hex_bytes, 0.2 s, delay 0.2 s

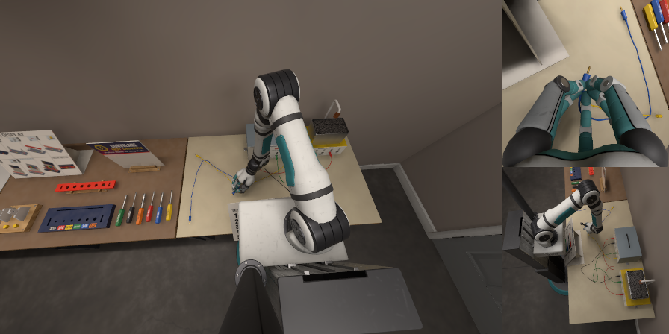R -80 897 316, -52 77 -37, -35 20 91, 6, tips 0 -11 145, 11 -4 145, 7 8 146, -6 10 146, -12 -6 146. Base. Camera 1792, 0 89 45, 100 0 0

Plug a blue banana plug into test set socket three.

79289876E6218A9A8DFFF800800800800800800800800800800800800800800800800800800
